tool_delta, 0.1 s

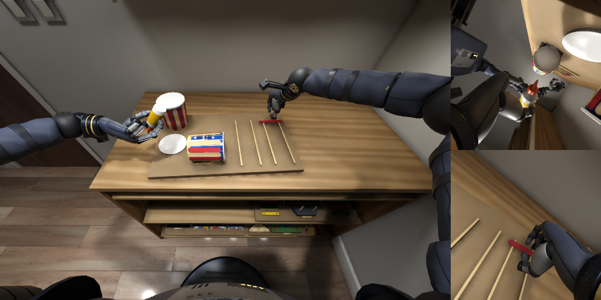R 190 440 563, -7 100 -6, -4 6 100, 11, tips 17 27 106, 18 63 108, 6 44 74, -10 40 66, -22 39 59. L -216 328 399, 77 -15 62, -63 -38 68, 29, tips 15 -23 125, 24 -66 125, 6 -68 126, -10 -43 55, -22 -42 50. Base. Head 1 50. Camera 520, 0 77 64, 100 0 0

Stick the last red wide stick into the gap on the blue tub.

R481519524492493488494t501503499i500497498m500500500r500500499l501500499 L500500500500500500485t500490498i500504499m500506498r500500500l500500500 E499500
